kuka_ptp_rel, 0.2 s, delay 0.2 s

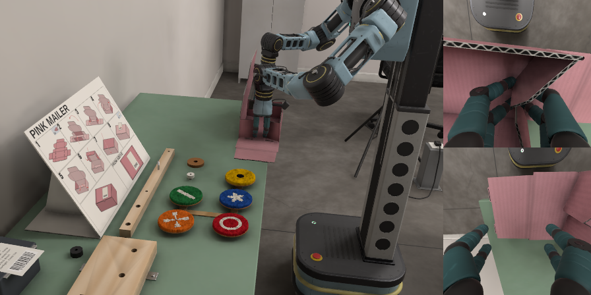R joints 25 39 -49 110 39 -92 -38, 422 -170 820, 12 0 -99, 3 100 0, 90, tips 19 -53 131, 19 53 131, -19 55 131, -19 -53 131. L joints 40 37 -71 101 49 -83 -27, 404 131 778, 1 0 -100, -7 100 0, 0, tips 16 5 130, 19 -9 131, -19 -6 129, -19 9 131. Torso joints 735. Base. Camera 358 1616 1432, 11 -89 -44, -99 -14 3

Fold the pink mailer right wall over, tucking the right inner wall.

R: PTP_REL {A1 -0.06, A2 -0.04, A3 -0.06, A4 0.07, A5 -0.08, A6 0.00, A7 0.10}
